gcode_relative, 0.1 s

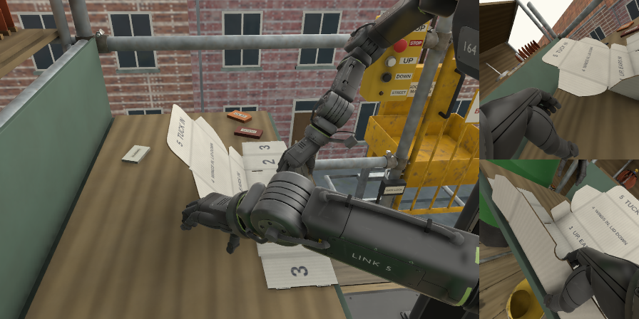R 378 -159 33, -2 -1 -100, 94 35 -2, 44, tips 13 13 104, 18 73 105, 3 67 105, -11 64 102, -23 66 92. L 599 98 137, 17 -19 -97, -67 70 -25, 63, tips 13 -1 105, 18 -77 105, 3 -77 105, -10 -78 102, -23 -77 91. Base. Camera 605 507 559, -10 -83 -56, -99 11 1

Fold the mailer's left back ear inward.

T1 G91 G1 X0.0 Y0.0 Z0.0 A0.0 B0.0 C0.0 S43.5
T2 G91 G1 X1.2 Y-11.6 Z-1.0 A0.0 B0.0 C0.0 S63.0
